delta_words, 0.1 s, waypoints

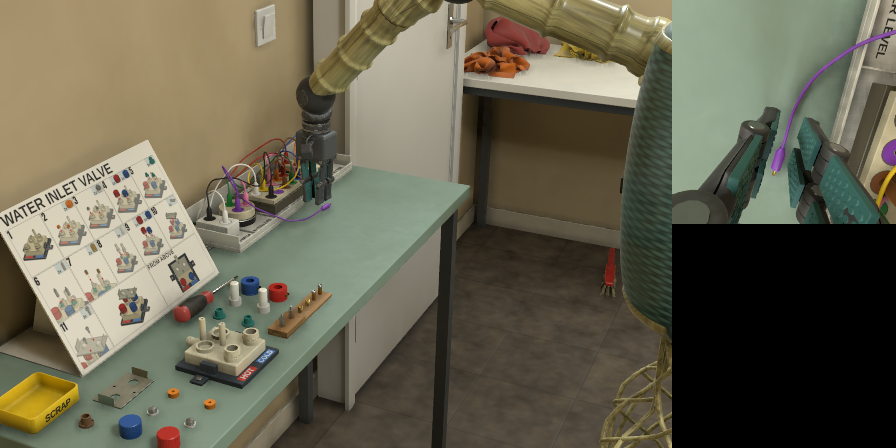R -45 849 2063, 0 100 0, -83 0 55, 20. Base. Camera 906, 0 41 91, 100 0 0

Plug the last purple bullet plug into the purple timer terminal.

R right 6 down 21 away 19 cw 1 tipleft 1 B500500500
